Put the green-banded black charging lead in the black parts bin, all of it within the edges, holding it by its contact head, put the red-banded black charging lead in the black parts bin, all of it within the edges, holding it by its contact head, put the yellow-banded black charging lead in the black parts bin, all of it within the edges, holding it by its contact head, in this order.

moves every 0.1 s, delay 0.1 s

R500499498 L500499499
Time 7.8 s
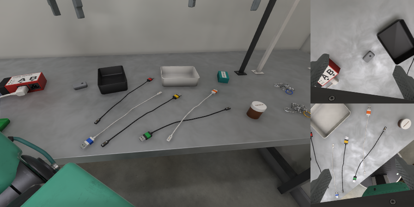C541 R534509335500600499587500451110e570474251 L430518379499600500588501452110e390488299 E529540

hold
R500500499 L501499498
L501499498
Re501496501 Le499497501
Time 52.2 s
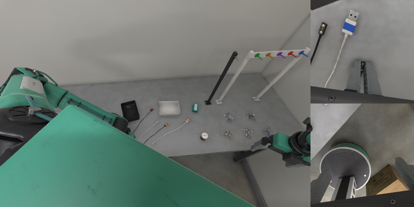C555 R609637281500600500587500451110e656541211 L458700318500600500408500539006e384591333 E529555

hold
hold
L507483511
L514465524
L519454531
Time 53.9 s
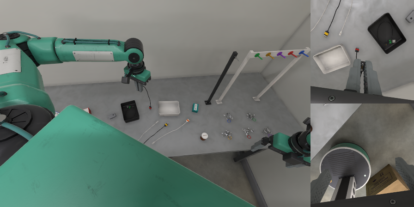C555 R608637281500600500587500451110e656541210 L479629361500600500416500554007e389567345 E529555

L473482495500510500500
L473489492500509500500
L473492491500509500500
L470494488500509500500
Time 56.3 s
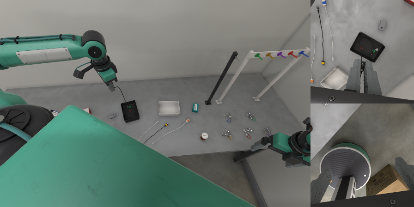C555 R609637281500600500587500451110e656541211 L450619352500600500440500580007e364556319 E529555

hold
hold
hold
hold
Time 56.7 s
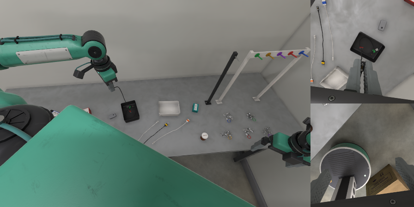C555 R609637281500600500587500451110e656541211 L450619352500600500440500580007e364556319 E529555

hold
hold
hold
hold
hold
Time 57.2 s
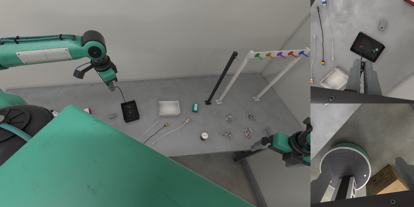C555 R609637281500600500587500451110e656541211 L450619352500600500440500580007e364556319 E529555

hold
hold
hold
hold
hold
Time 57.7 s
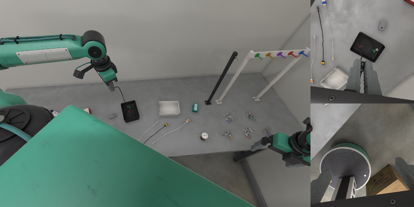C555 R609637281500600500587500451110e656541211 L450619352500600500440500580007e364556319 E529555

hold
hold
hold
hold
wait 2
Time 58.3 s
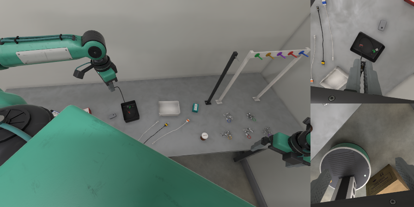C555 R609637281500600500587500451110e656541211 L450619352500600500440500580007e364556319 E529555

hold
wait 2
L497515499
L494530499501500499500
L493533498
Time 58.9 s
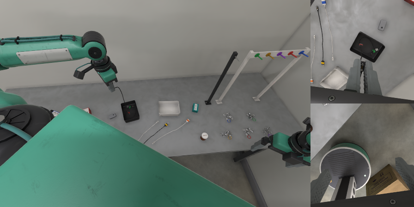C555 R609637281500600500587500451110e656541211 L450622352500600500440500580007e364556319 E529555

L496527500501498500500
L508517511500492500500
L522509523500485500500
L528506528500480500500
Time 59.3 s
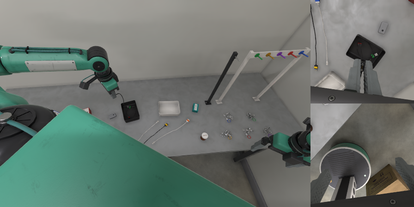C555 R609636281500600500587500451110e656542211 L449634354500600500435500576007e365558321 E529555

L528508529500476500500
L525512527501474500500e528511529
L521516523501473500500
L511519515501470500500
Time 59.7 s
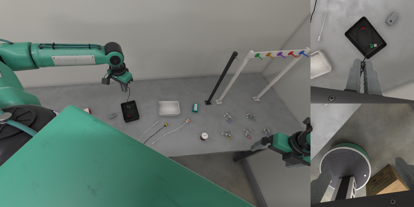C555 R609637281500600500587500451110e656541211 L461638366500600500414500550007e376564334 E529555

L500523506500468500500
L492525503500468500500
L489527504500468500500
L489527504500468500500
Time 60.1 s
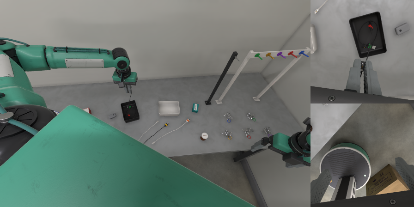C555 R609637281500600500587500451110e656541211 L462648371500600500400500506007e380568337 E529555

L490526503501468500500
L493524499501468500500
L496522494500468500500e503505502
L497521488500467500500
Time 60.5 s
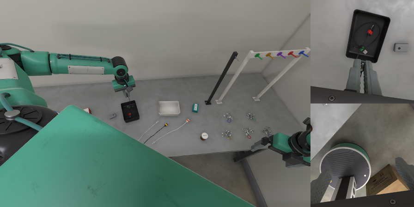C555 R609637281500600500587500451110e656541211 L458660373500600501409500459007e380571336 E529555

L496519485500467500500
L496519482500468500500
L498519483500468500500
L502521487499468500500
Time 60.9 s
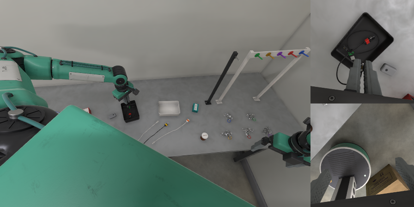C555 R609636281500600500587500451110e656541211 L457669367500600501439500421007e380573336 E529555

L506521491499468500500
L513520494500467500500
L517520497500469500500
L518526498500474500500e522520511
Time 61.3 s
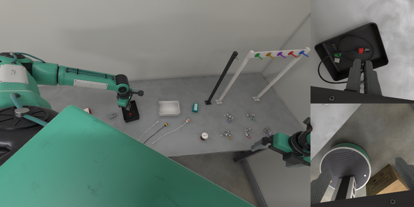C555 R609636281500600500587500451110e656541211 L460678363500600500483500402007e383579337 E529555

L515531499500481500500
L509529499500489500500
L502524498
L499513499
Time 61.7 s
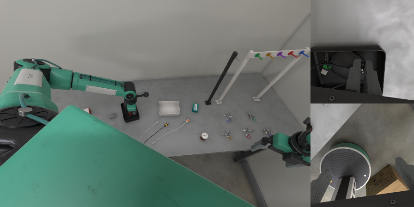C555 R609637281500600500587500451110e656541211 L466691363499600499513499401007e390588340 E529555

L499504499
hold
hold
hold
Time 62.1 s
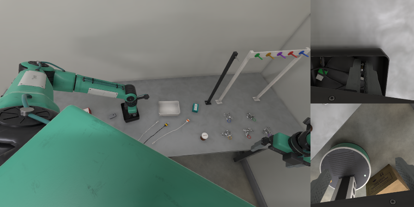C555 R609637281500600500587500451110e656541211 L466695363500600500513500401007e391589340 E529555

hold
hold
hold
L502499496501497500500
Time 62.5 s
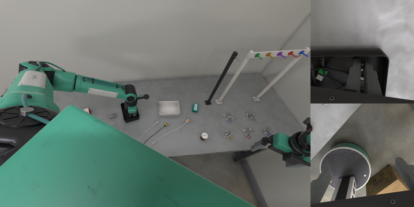C555 R609637281500600500587500451110e656541211 L466694363500600499513500401007e391589340 E529555

L504499494501494500500
L505499493500493500500
L504499494500494499500
L503499496500496499500
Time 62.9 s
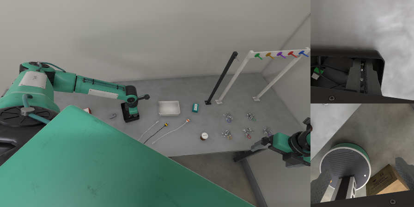C555 R609637281500600500587500451110e656541211 L467694362499600500520500402007e392590340 E529555

hold
hold
hold
L499499499500500500511
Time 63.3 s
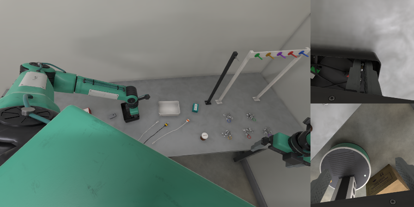C555 R609637281500600500587500451110e656541211 L468694361500600500523500403007e392591340 E529555

hold
L500499499500500501500
hold
hold
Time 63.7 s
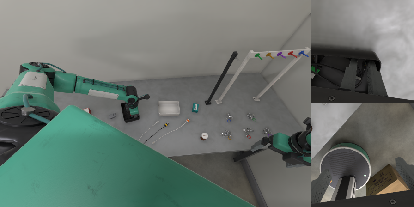C555 R609637281500600500587500451110e656541211 L468694361500600500523500403018e392591340 E529555

hold
hold
L499485499
L499470498501502499503
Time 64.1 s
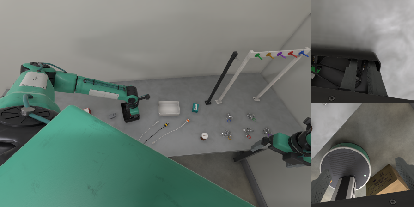C555 R609637281500600500587500451110e656541211 L468694361499600500523500403018e392591340 E529555

L500460493501516499500
L500460484500531500500
L500471471500540500500
L500486461500544500500e495491499
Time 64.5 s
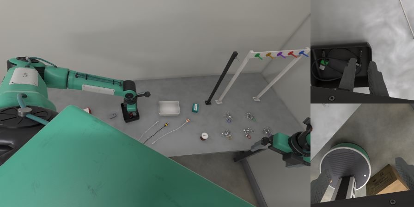C555 R609637281500600500587500451110e656541211 L468679358500600501500501400021e387583339 E529555

L501495456500546500500e498496500
L501498455500546500500
L500500454500546500500
L500500454500546500500
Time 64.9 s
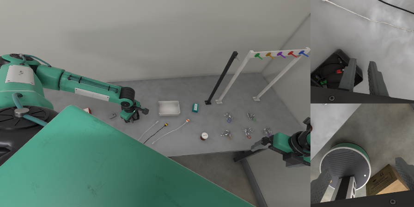C555 R609636281500600500587500451110e656541211 L468676340500600500437501422021e384581338 E529555

L500499454500545500500
L500499454500545500500e508505504
L501501455500546500500e511508506
L501504456500546500500e514511507
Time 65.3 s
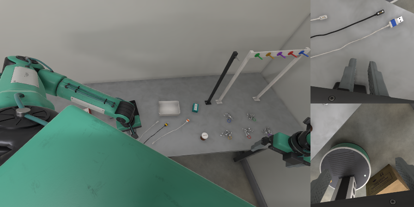C555 R609637281500600500587500451110e656542211 L468676321500600500402500479021e386583339 E529555

L500513459500545500500e517516507
L500522465500544500500e519518508
L499530476500535500500
L500533487500524500500
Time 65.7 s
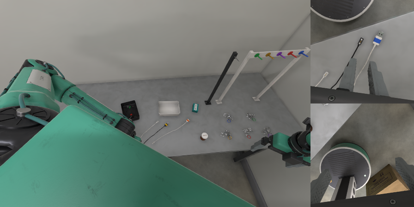C555 R609637281500600500587500451110e656542211 L469682304500600500411500546021e393590341 E529555

L500530493499513500500
L500523497
L499512499
hold
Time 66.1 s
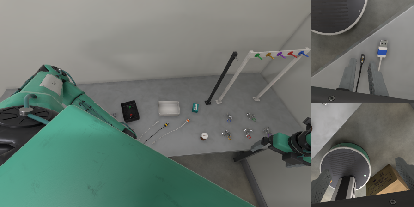C555 R609637281500600500587500451110e656542211 L469695300500600499424500566021e399596342 E529555

hold
L499500500
L499502500501499499500
L499504499501498499500
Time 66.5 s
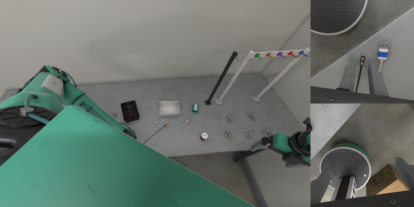C555 R609637281500600500587500451110e656542211 L469696300500600499424500565021e399597342 E529555

L499505499
L500505499500498500500
L500505499
L499505499
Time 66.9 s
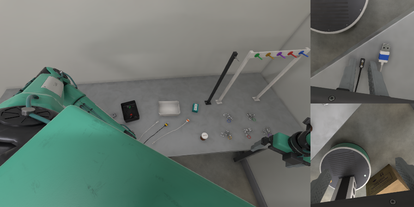C555 R609637281500600500587500451110e656542211 L469698300500600500422500563021e399598341 E529555

L499505499
L499505499
L500505499
L500499499
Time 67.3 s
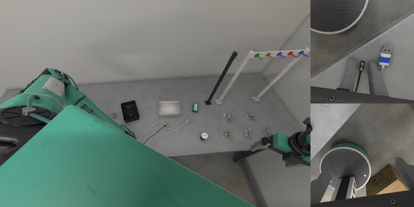C555 R609637281500600500587500451110e656542211 L469700300500600500422500563021e399599341 E529555

hold
hold
hold
hold
hold
